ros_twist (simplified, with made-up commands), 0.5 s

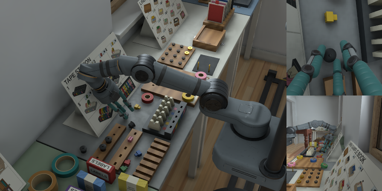R 594 33 43, -38 -33 -87, -66 -56 50, 36. Base. Camera -16 1084 1232, 33 -67 -67, -90 -44 -1

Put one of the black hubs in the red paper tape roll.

twist: {linear: {x: -0.026, y: -0.123, z: 0.045}, angular: {x: 0.01, y: 0.00, z: 0.39}}
gripper: {position: 0.000}
cmd_vel: {linear: {x: 0.000, y: 0.000}, angular: {z: 0.000}}
